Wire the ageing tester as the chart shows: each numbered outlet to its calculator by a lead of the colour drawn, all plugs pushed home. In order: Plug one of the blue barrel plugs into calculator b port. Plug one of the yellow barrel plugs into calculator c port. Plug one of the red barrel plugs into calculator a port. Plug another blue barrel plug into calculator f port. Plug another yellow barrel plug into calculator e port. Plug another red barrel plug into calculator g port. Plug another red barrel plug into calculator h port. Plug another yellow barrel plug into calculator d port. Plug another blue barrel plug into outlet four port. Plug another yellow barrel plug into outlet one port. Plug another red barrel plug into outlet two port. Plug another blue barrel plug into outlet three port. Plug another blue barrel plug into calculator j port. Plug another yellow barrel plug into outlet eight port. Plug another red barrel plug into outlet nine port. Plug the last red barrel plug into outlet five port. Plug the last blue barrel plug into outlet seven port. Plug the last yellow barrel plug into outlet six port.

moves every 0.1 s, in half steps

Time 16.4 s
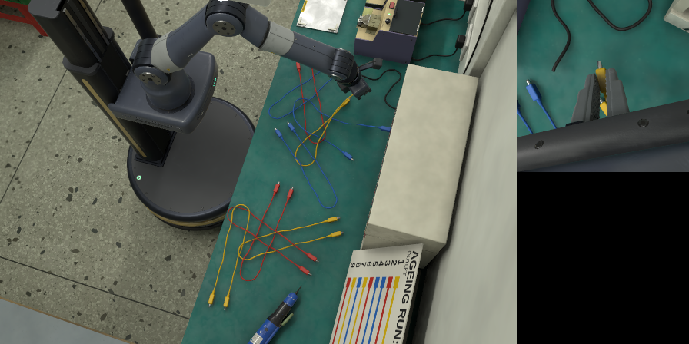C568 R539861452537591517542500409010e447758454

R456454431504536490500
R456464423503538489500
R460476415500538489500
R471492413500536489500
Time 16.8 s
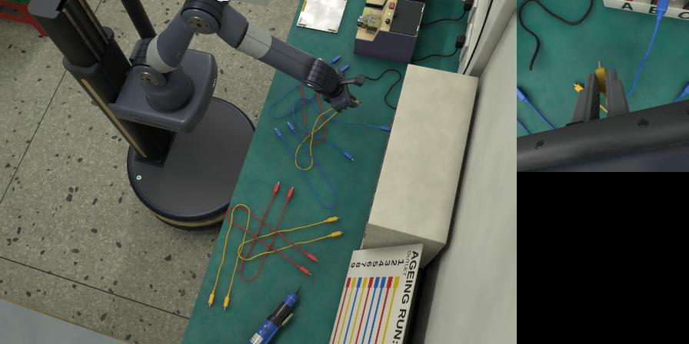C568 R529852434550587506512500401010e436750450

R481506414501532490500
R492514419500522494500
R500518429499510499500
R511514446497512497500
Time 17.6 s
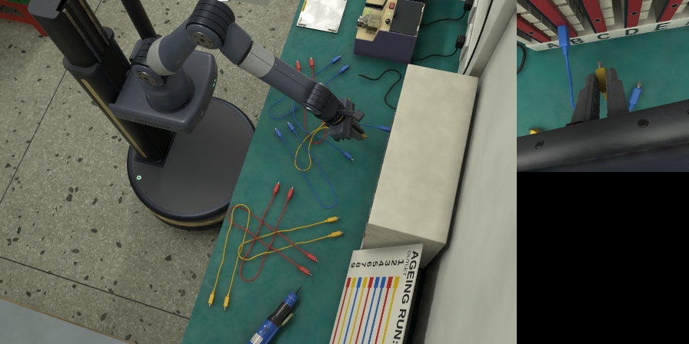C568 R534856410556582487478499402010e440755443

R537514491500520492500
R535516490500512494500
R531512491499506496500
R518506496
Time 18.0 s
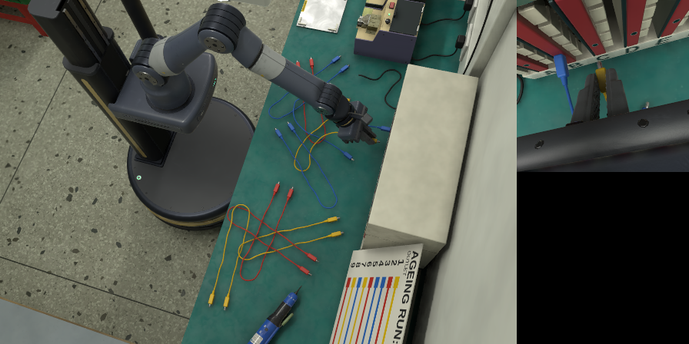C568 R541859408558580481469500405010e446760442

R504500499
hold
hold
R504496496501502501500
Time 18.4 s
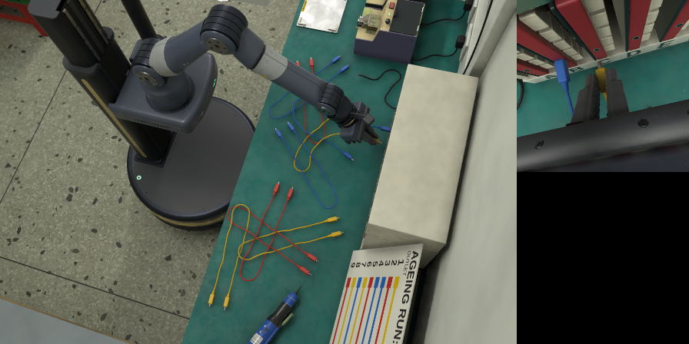C568 R543860407558579480468500405010e447761442

R510494493
R513496493500502503500
R514498494
R516498496
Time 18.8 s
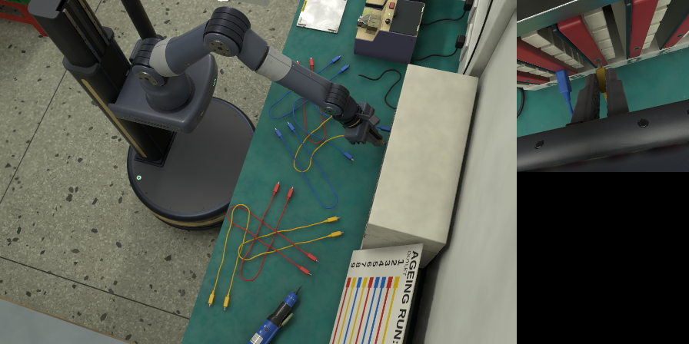C568 R546859406556580480467500406010e448763442

R516496493
R517498491
R520498491
R516498493
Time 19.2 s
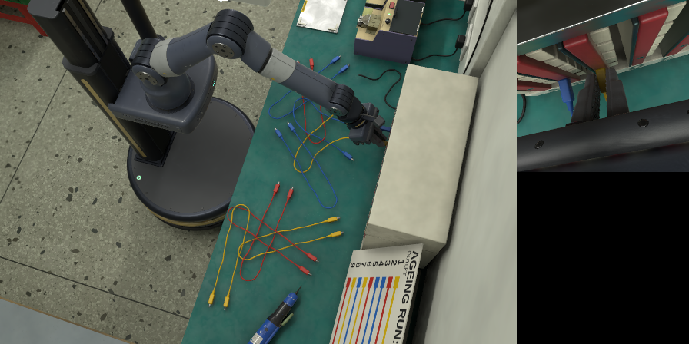C568 R548859405555581480467500406010e450765441

hold
hold
R504498496
R496498499
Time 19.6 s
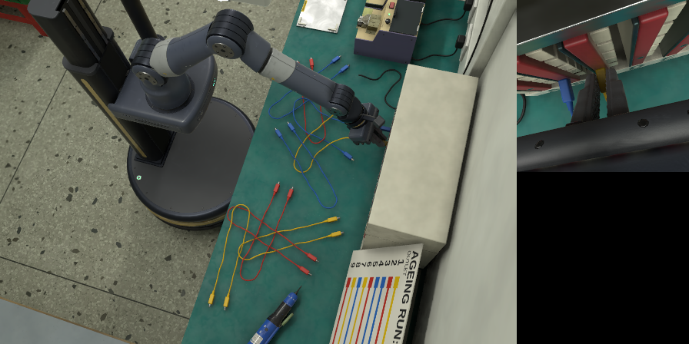C568 R548859405556581480467500406010e450765441

R496498499500500497500
hold
hold
R496498499500500500514
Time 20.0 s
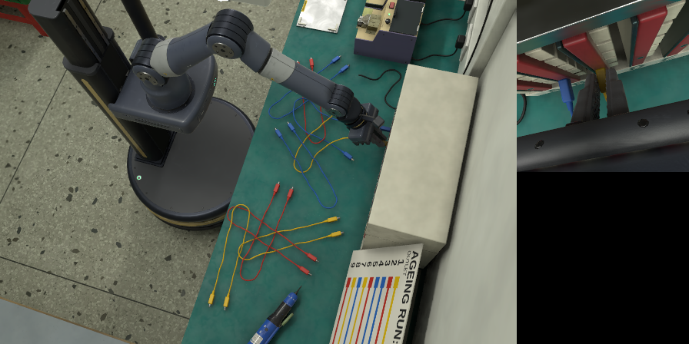C568 R548859405557580481467500406010e450764441

hold
R497498500
hold
hold
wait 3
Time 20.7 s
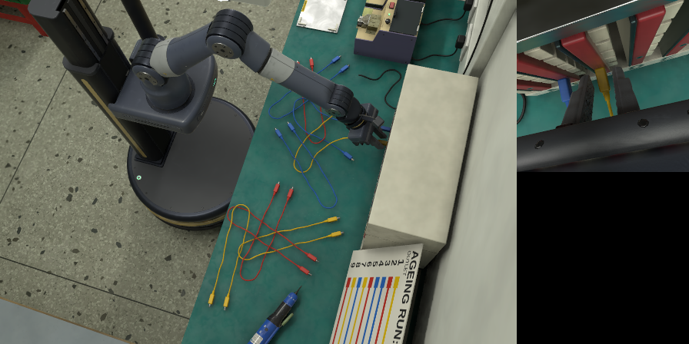C568 R548859405556580481467500406024e449764441

R499498501
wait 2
R497498500
hold
R496496501
R483482509500498500500
R470466519499492501500
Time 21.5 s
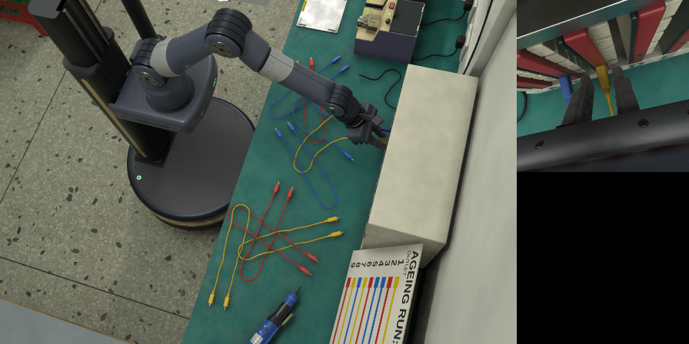C568 R546858406556580481468500405024e448763442

R465466533499482504500
R465478547501472507500
R462488564501460510500
R458494577500452511500
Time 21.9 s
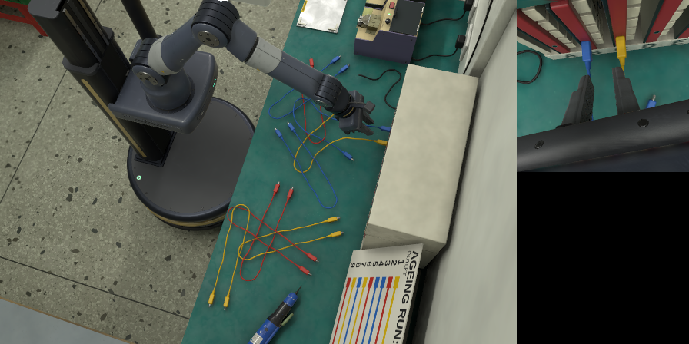C568 R539853416555583492488499401024e442755445

R455500582500448508500
R455504585499444507500
R457506584500442506500
R457508584501442504500
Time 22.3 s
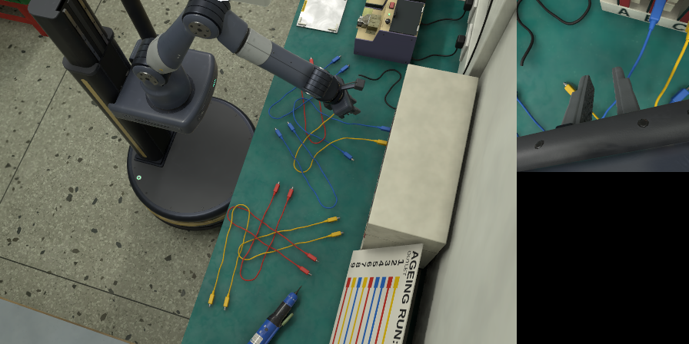C568 R529854435549586513530498404024e438751448

R457510581501444501500
R455512580503442500500
R457512578504440501500
R457510578506442500500
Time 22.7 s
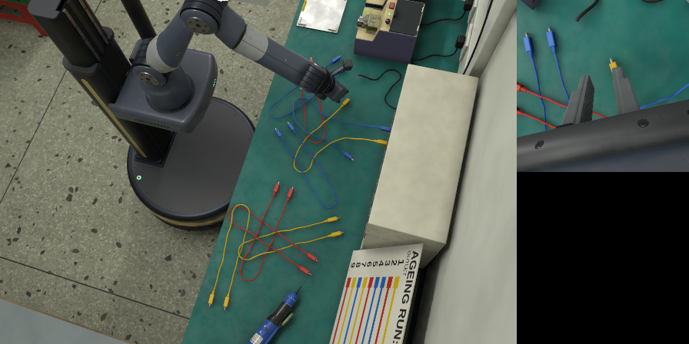C568 R521856450540586531563499422024e437750450

R454512578506442497500
R454514575506444497500
R455514577508444497500
R455516574510444499500
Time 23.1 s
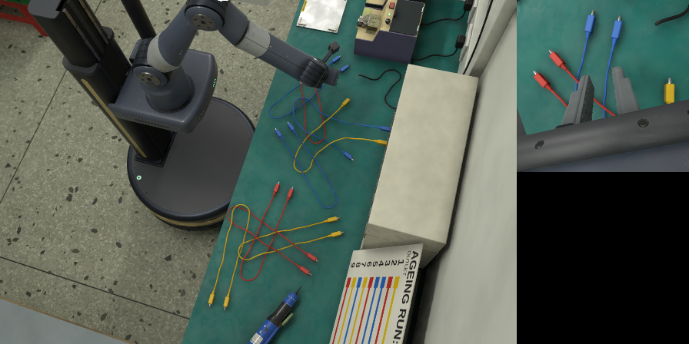C568 R512859468524584549590500456024e439751453

R455516571510444499500
R458514568510448499500
R466516554510460499500
R478518534507474499500
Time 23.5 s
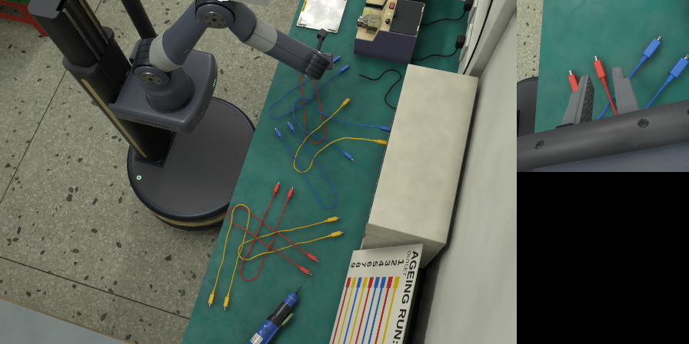C568 R502864484501580561600500498024e444755457

R489510514503488500500
R496502504501496501500
hold
R499498499
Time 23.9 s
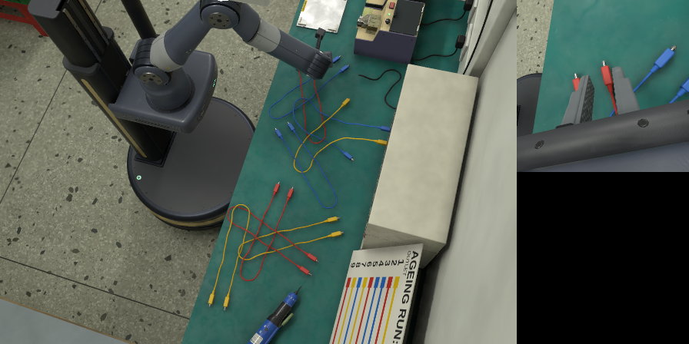C568 R501865486497579562600501504024e446756458

hold
hold
hold
R497498497
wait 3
R499516510499500499494
